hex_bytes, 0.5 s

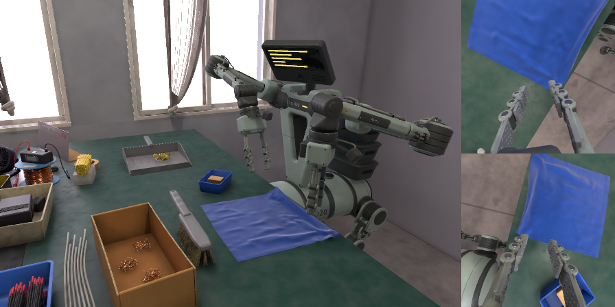R 93 379 997, 18 91 -38, -90 0 -43, 42. L 210 381 736, -3 100 -1, 46 2 89, 43. Camera 1244, 0 32 95, 100 0 0

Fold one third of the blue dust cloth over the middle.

7F7AE783D7DB7EC83CAAC9FE5A884E7DD7F0ADBA65
